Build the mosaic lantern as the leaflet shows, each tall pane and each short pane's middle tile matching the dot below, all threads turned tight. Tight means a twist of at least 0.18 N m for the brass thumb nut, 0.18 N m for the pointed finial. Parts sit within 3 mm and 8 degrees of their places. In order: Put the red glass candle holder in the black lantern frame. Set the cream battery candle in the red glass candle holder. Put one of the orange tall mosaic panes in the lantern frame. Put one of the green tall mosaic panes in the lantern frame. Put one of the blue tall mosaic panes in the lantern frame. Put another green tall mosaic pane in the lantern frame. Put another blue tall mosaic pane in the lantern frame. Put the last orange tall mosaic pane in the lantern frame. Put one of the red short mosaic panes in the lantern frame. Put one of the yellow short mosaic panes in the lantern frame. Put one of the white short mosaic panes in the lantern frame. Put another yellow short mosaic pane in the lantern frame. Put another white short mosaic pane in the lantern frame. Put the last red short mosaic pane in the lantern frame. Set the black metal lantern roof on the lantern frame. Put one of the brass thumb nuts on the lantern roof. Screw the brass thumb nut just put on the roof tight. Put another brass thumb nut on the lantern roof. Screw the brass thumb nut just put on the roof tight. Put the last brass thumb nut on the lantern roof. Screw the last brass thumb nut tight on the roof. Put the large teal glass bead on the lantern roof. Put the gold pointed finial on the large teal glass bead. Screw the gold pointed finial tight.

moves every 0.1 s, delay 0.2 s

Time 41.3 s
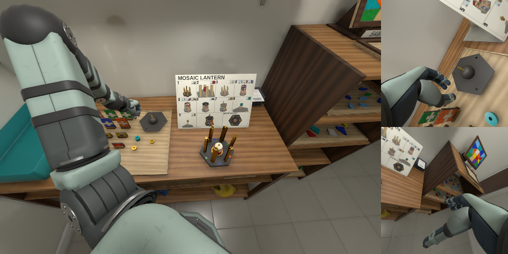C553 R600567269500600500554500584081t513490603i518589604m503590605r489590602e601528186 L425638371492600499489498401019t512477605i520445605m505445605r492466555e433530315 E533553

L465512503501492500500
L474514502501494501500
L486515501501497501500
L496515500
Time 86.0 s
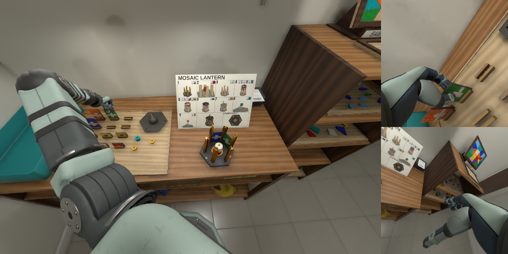C553 R600567269500600500554500584081t513490603i518589604m503590605r489590602e601528186 L384648390491600499503500400019t513476604i520444605m505445605r492466555e412556317 E533553

hold
L500500499t500498500i500502500m500503500
L499502499501500500500t500496500i500504500m500504500
L499503499i500504500m500504500
Lt500497500i500504500m500505500
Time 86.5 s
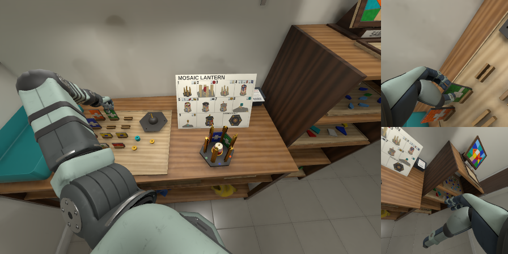C553 R600567269500600500554500584081t513490603i518589604m503590605r489590602e601528186 L384649390491600500503500400015t513475604i520446605m505447605r492466555e412557317 E533553

Lt500497500i500504500m500505500
Lt500497500i500505500m500505500
Lt500497500i500505500m500505500
Lt500497500i500505500m500505500
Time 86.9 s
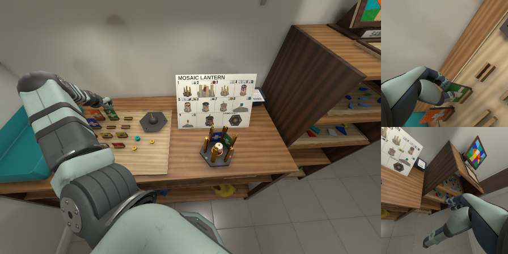C553 R600567269500600500554500584081t513490603i518589604m503590605r489590602e601528186 L384650391491600500503500400006t513471604i520451605m505453605r492466555e412558317 E533553

Lt500501500i500505500m500499500
Lt500494498i499502499m500503498
Lt501485494i498505497m500506496r500500498
Lt502478491i497508496m499510495
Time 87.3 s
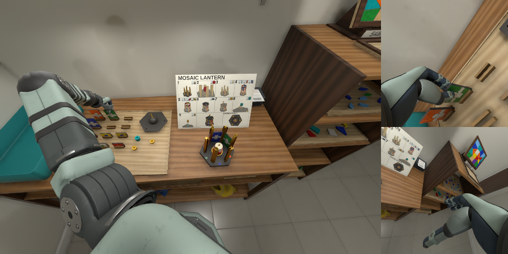C553 R600567269500600500554500584081t513490603i518589604m503590605r489590602e601528186 L384650391491600500503500400004t513471604i521456606m505455605r492466555e412558317 E533553

L501494499r500500497
L503484498501501500500i498509496m499510495
L512477496500503500500r500500498
L529477490499506500500t503481492r500500498
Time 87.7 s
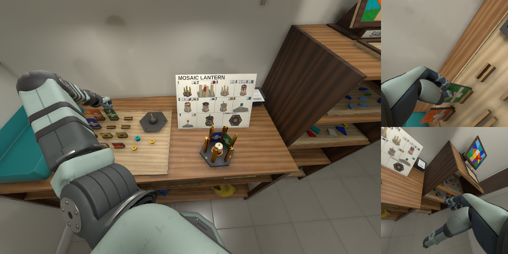C553 R600567269500600500554500584081t513490603i518589604m503590605r489590602e601528185 L385647390491600501503501400001t512469604i519455605m504455605r492466552e412555316 E533553

L543477485498509500500e516465495
L550476483497510500500t502481492r500500498
L551476483497510500500
L552476482498511500500r500500498
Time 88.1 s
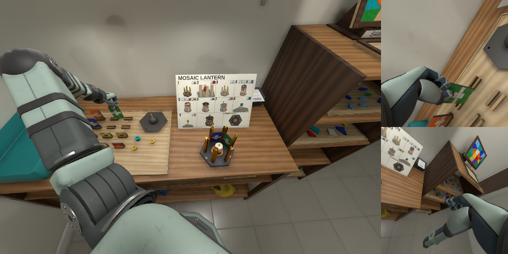C553 R600567269500600500554500584081t513490603i518589604m503590605r489590602e601528186 L401637385491600499491498400001t513469604i520455605m504456605r492466550e419540314 E533553

L551476482498511500500e534469495
L552475482497511500500e538471494
L552476483497511501500t501481492r500499499
L553476483498511500500
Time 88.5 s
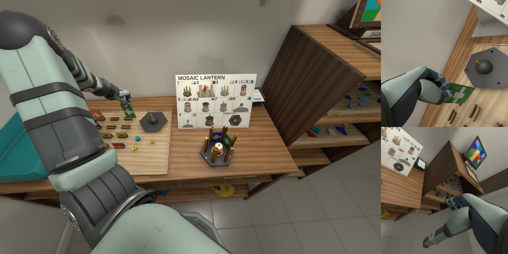C553 R600567269500600500554500584081t513490603i518589604m503590605r489590602e601528186 L424627378490599497474495403001t513469604i520455605m504456605r492466548e434526311 E533553

L552476482498511500500
L552476482497511500500
L551477482497511501500r499499499
L553479481498511501500
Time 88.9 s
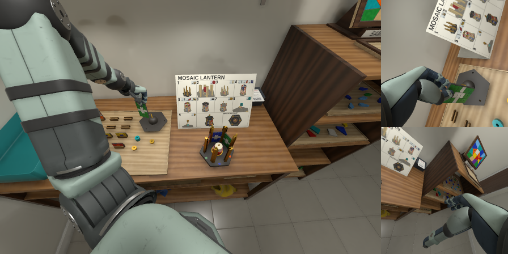C553 R600567269500600500554500584081t513490603i518589604m503590605r489590602e601528186 L447617371488599496459491409001t513469604i520455605m504456605r492465548e447516304 E533553

L554482480498511501500
L553485479498511501500
L553489477498511501500
L552495475498511501500
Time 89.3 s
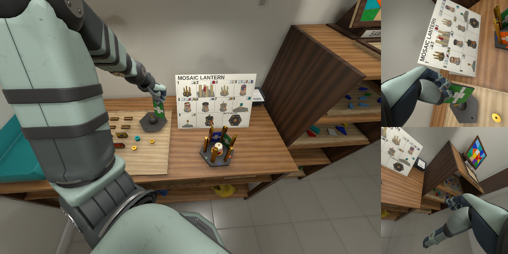C553 R600567269500600500554500584081t513490603i518589604m503590605r489590602e601528186 L471609362485599495444487418001t513469604i520455605m504456605r491464547e460509295 E533553

L551498473498511501500
L551498469498511501500
L549498466498510501500
L546499464498509501500t500481492
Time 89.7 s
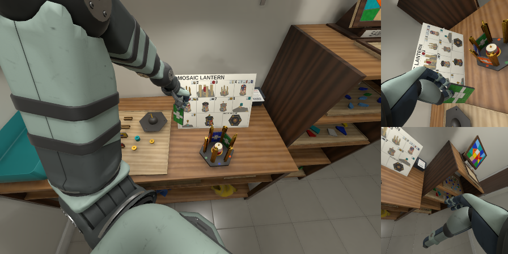C553 R600567269500600500554500584081t513490603i518589604m503590605r489590602e601528186 L495608350482598494431483429001t513469604i520455605m504456605r491464547e472507287 E533553

L545499462499509501500e516499481
L543499461499509501500
L536501465499508500500
L528507473499506500500e506502498
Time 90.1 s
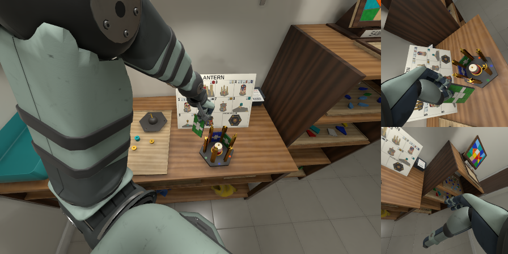C553 R600567269500600500554500584081t513490603i518589604m503590605r489590602e600528186 L515608334479598495423480440001t513469604i520455605m504456605r491464547e480507278 E533553

L517511484499504500500e500502511
L506515494e504504513
L500514499e507505510
Le504503505
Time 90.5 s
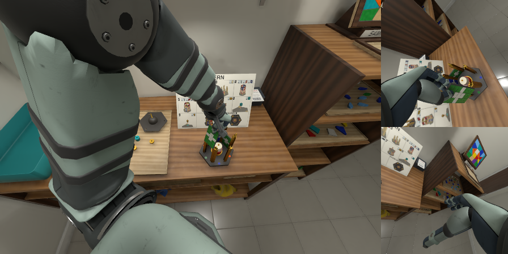C553 R600567269500600500554500584081t513490603i518589604m503590605r489590602e600528186 L524613326478597495419479445001t513469604i520455605m504456605r491464547e483508279 E533553

L499501499
hold
L498499499
hold
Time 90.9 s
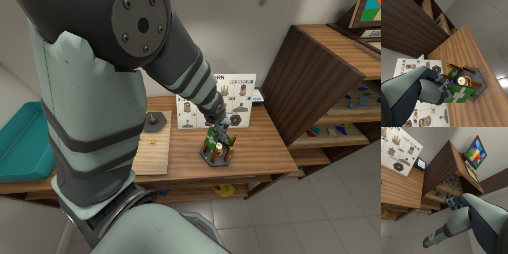C553 R600567269500600500554500584081t513490603i518589604m503590605r489590602e600528186 L524615326478597495419479445001t513469604i520455605m504456605r491464547e484509280 E533553

hold
hold
hold
Lt499481492
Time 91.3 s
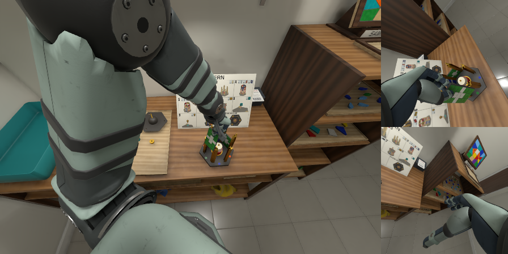C553 R600567269500600500554500584081t513490603i518589604m503590605r489590602e600528186 L524615326478597495419479445001t513469604i520455605m504456605r491464547e484509280 E533553

hold
L497500500
L497500501
hold
hold
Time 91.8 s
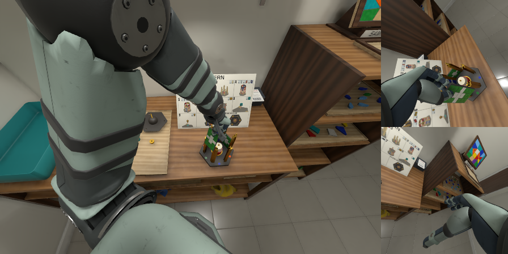C553 R600567269500600500554500584081t513490603i518589604m503590605r489590602e600528186 L523615326478597495419479445001t512469604i520455605m504456605r491464547e484509281 E533553

hold
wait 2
L503500502504502503500e504502500
L508500505507503505500e507504501
L508501505505502504500e505504505
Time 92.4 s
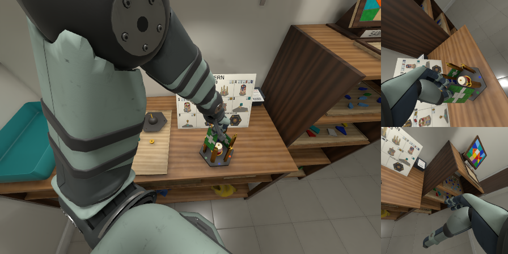C553 R600567269500600500554500584081t513490603i518589604m503590605r489590602e600528186 L524615326478597496419479445001t512469604i520455605m504456605r491464547e484509281 E533553

L504502503e501503508
L502502503e499502509
L501501502e499502509
L501501501
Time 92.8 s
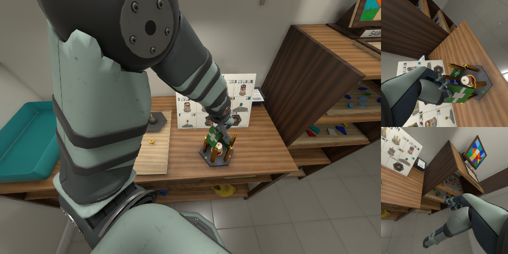C553 R600567269500600500554500584081t513490603i518589604m503590605r489590602e600527186 L527616328473596502418478446001t512469604i520455605m504456605r491464547e485510283 E533553

L501501501
L497501498502500497500
L493500496505500493500
L490500494506500491500
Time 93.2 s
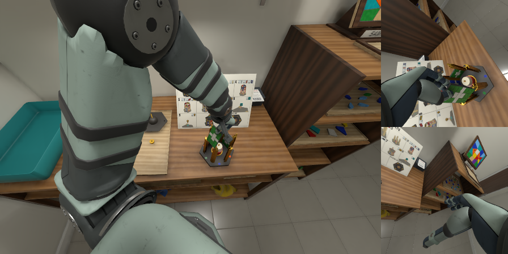C553 R600567269500600500554500584081t513490603i518589604m503590605r489590602e600528186 L528617329474596503418479446001t512469604i520455605m504456605r491464547e485510284 E533553

L488502493507500489500
L489503493507500489500
L491503494506500491500
L495502497504500495500
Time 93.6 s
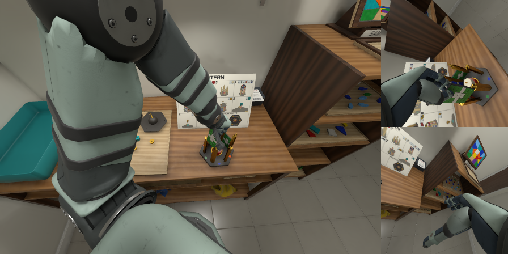C553 R600567269500600500554500584081t513490603i518589604m503590605r489590602e600528186 L524617327488598512416497445001t512469604i520456605m504456605r491464547e481509284 E533553

hold
hold
hold
L498499499
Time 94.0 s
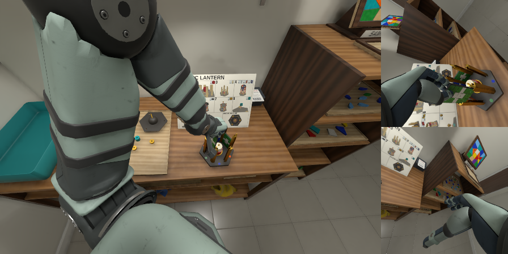C553 R600567269500600500554500584081t513490603i518589604m503590605r489590602e600528186 L523618326494598517417505445001t512469604i520456605m504456605r491464547e481509285 E533553

hold
hold
hold
L499510499
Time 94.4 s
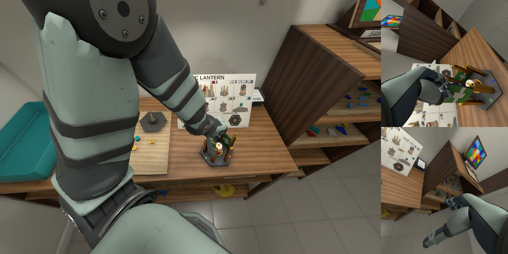C553 R600567269500600500554500584081t513490603i518589604m503590605r489590602e600528186 L523618326494598517416504445001t512469604i520456605m504456605r491464547e480509285 E533553

L498521499
L498528500
L499531500
L499533500
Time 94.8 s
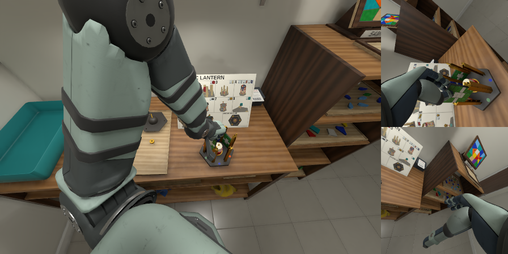C553 R600567269500600500554500584081t513490603i518589604m503590605r489590602e600528186 L523626326494598517417504445001t512469604i520456605m504456605r491464547e486513291 E533553

L498534499
L498532499
L498528500
L498520500
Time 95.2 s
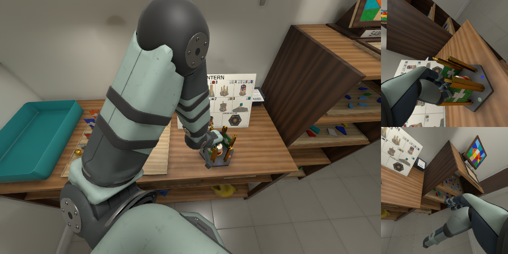C553 R600567269500600500554500584081t513490603i518589604m503590605r489590602e600528186 L523641326494598517416504445001t512469604i520455605m504456605r491464547e496525301 E533553

L498512499
L499505499
hold
hold
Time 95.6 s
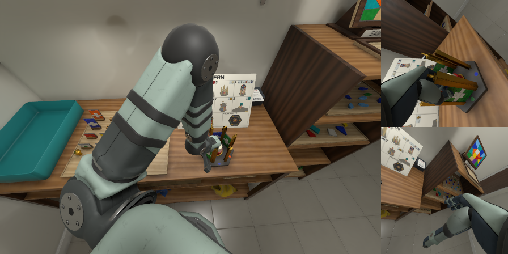C553 R600567269500600500554500584081t513490603i518589604m503590605r489590602e600528186 L523648326494598517416505445001t512469604i520456605m504456605r491464547e499531304 E533553

hold
Lt500486495i499506498m500508496
L498501500t500495498i500502499m500503498
Lt500501500i500499500m500499500
hold
Li500499500m500499500
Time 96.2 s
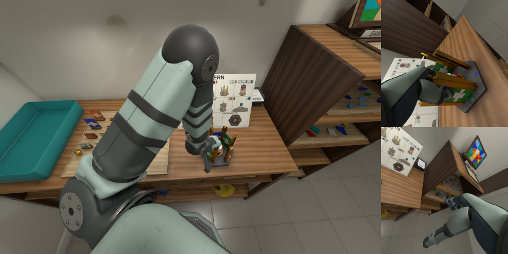C553 R600567269500600500554500584081t513490603i518589604m503590605r489590602e600528186 L523648326494598517416504445002t512470604i520455605m504455605r491464547e499531305 E533553

Lt500501500i500499500
Lt500503500i500497500m500497500
L499499499t500507500i500492500m500491500r500501502
L499490499t500506500m501492500r501502505
L499478499t500503500r501502505
L499463500m501498500r500501505
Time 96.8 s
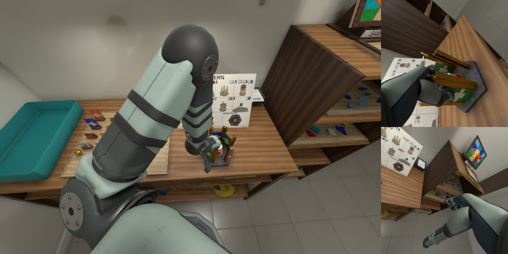C553 R600567269500600500554500584081t513490603i518589604m503590605r489590602e600528186 L523647326494598517416504445014t512475604i520449605m504448605r491465548e498529303 E533553

L496453501r500500504
L485455507500498500500
L473464516499496500500r500500502
L460481526499493499500
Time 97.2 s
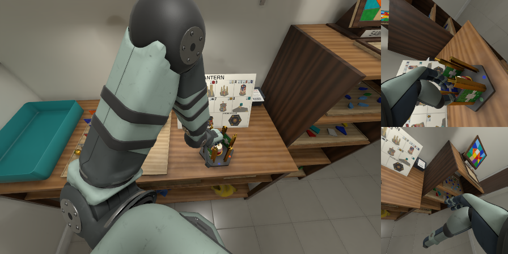C553 R600567269500600500554500584081t513490603i518589604m503590605r489590602e600528186 L522630327494598517417505445019t512477604i520445605m505445605r492466554e485515294 E533553

L450495533499491499500
L446500534499491500500
L445500531499491500500
L443500527499490500500
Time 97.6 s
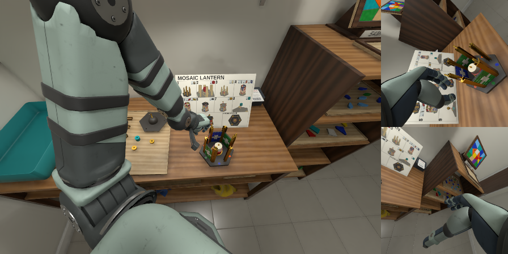C553 R600567269500600500554500584081t513490603i518589604m503590605r489590602e601528186 L503623338493599515424504436019t512477604i520445605m505445605r492466555e463512300 E533553

L443500524499490500500
L442500521499490500500e474503499
L441501519499489500500e496500499
L442503516499489500500e509502505
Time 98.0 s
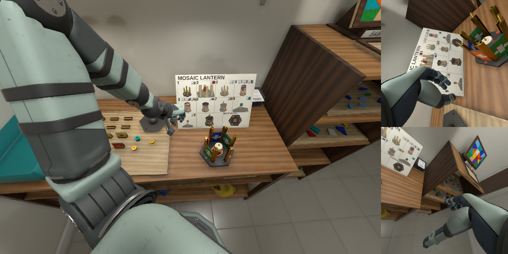C553 R600567269500600500554500584081t513490603i518589604m503590605r489590602e601528186 L479623350492599512434504425019t512477604i520445605m505445605r492466555e444514301 E533553

L445504514499489500500e513506512
L447505512500490500500e511510517
L450506510500491500500e501512517
L451508508499491500500
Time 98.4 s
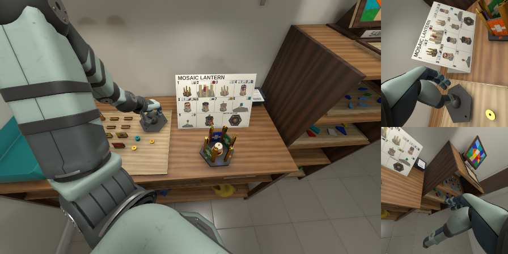C553 R600567269500600500554500584081t513490603i518589604m503590605r489590602e601528186 L453624358490599509447503415019t512477604i520445605m505445605r492466555e448516306 E533553

L451509508499491500500
L452510507500491500500
L453509508500490500500
L454509508499491500500
